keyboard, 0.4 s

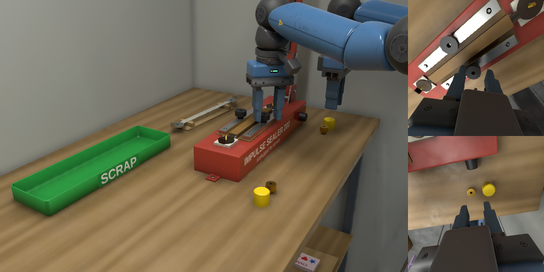R 321 341 998, 0 100 0, 53 0 85, 30. L 141 335 898, -1 100 1, 98 1 18, 38. Camera 428, 0 40 92, 100 1 0

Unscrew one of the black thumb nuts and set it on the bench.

R> w1 L> d14 s10 x1
